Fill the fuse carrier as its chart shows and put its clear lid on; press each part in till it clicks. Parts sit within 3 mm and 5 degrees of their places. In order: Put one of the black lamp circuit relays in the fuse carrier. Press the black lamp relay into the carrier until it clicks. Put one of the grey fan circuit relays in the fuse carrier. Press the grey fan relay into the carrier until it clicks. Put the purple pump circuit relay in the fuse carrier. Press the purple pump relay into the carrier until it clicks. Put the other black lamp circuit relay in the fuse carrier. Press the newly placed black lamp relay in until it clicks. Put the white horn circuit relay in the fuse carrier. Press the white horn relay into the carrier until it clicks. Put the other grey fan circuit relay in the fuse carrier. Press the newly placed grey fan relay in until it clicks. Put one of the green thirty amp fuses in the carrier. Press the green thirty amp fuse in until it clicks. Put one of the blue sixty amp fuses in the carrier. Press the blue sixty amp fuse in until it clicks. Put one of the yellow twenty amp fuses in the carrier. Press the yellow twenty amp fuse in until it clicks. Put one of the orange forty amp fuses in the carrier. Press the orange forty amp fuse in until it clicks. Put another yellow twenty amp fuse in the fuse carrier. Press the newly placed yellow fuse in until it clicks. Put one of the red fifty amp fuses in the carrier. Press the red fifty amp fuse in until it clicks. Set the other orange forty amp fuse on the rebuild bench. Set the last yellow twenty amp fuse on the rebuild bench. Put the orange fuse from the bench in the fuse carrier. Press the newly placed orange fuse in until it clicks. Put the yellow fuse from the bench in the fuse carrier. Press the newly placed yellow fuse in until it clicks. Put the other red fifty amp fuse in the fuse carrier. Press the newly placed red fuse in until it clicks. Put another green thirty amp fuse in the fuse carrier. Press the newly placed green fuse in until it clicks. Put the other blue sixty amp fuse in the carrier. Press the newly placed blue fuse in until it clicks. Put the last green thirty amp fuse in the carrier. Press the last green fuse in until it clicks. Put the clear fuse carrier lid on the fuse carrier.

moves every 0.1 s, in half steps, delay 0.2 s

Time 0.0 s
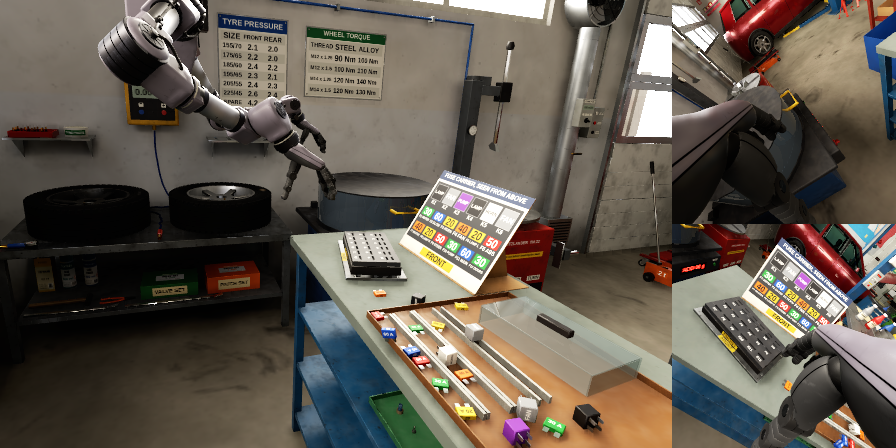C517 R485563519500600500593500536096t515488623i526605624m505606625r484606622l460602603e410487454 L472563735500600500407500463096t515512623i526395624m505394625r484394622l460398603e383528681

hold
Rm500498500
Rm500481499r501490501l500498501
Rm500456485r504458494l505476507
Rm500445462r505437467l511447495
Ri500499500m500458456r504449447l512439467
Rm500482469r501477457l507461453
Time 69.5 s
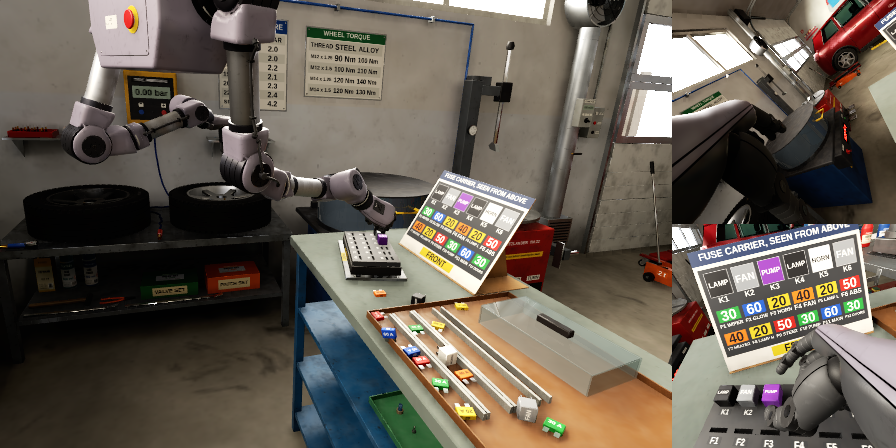C517 R538593562502574567599509487025t515519624i523574626m505544574r489540566l473538559e455541479 L417548614524588542437546438096t515512623i526395624m505394625r484394622l460398603e348537514

R537522377464514499500
R536528375462514502500
R535532378460512502500
R535538378458512504500
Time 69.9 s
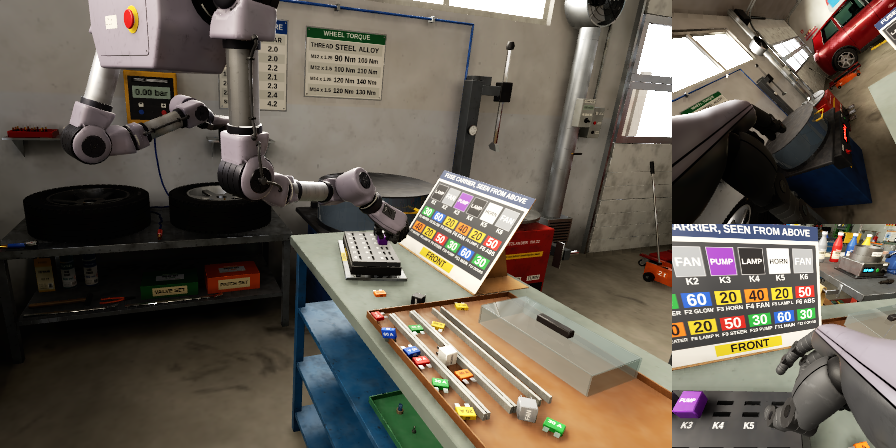C517 R546597537508588547597504477025t515519624i523574626m505544574r489540566l473538559e457543467 L417548614524588542437546438096t515512623i526395624m505394625r484394622l460398603e347537514

R533542378460512504500
R530542385462510505500
R526540389465510507500
R524536403469510507500
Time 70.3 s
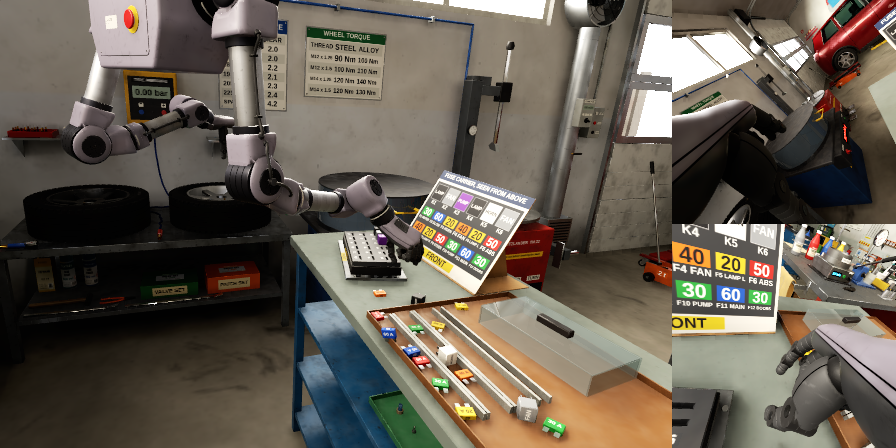C517 R552605511508597521595499469025t515519624i523574626m505544574r489540566l473538559e463543457 L417548614524588542437546438096t515512623i526395624m505394625r484394622l460398603e347537514

R519530424475508506500
R510518456484504502500
hold
hold
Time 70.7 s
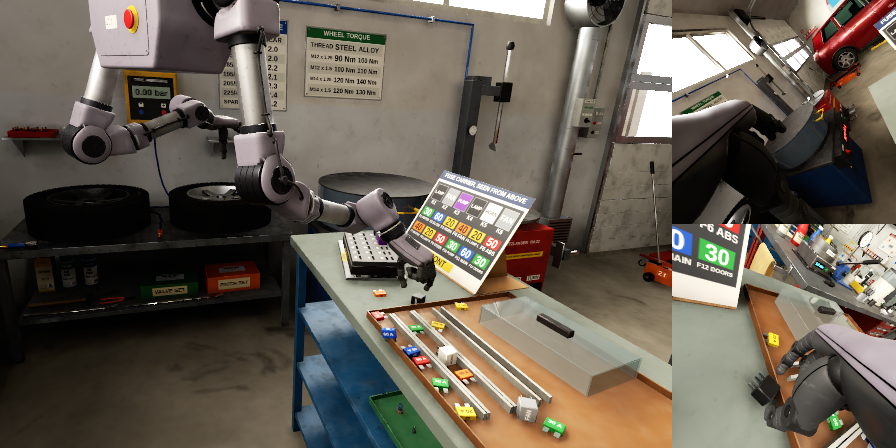C517 R557612492504600501593497464025t515519624i523574626m505544574r489540566l473538559e470541452 L417548614524588542437546438096t515512623i526395624m505394625r484394622l460398603e348537514

hold
R505510505498506500500
R507518509498512502500
R510520513
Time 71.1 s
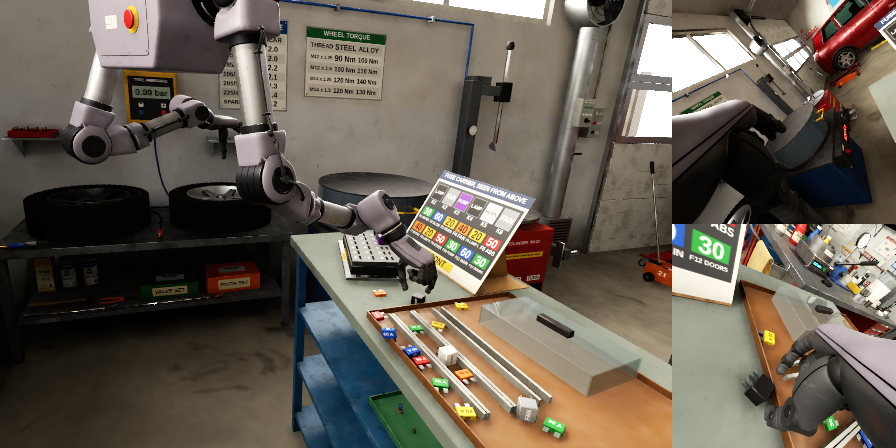C517 R557612491504600500593496464025t515519624i523574626m505544574r489540566l473538559e470541451 L417548614524588542437546438096t515512623i526395624m505394625r484394622l460398603e348537514

R509516509
R505514505
R503512504
R500510502
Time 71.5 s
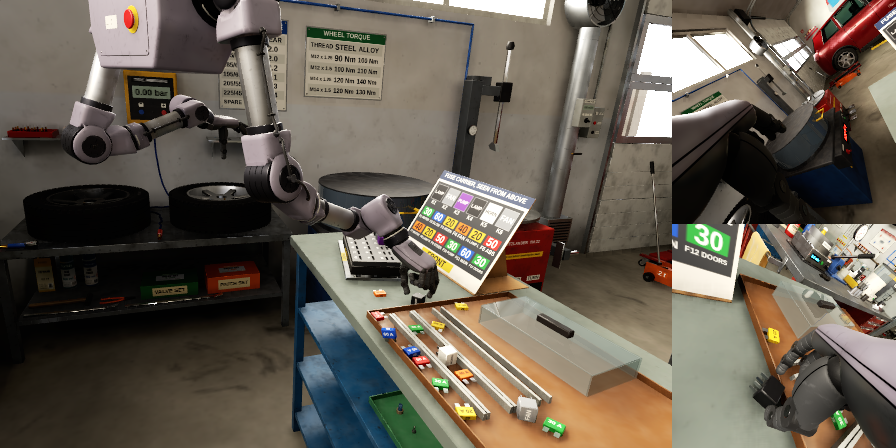C517 R559616493503600499591497459025t515519624i523574626m505544574r489540566l473538559e473541457 L417548614524588542437546438096t515512623i526395624m505394625r484394622l460398603e348537514

R502508500
hold
hold
R500500500
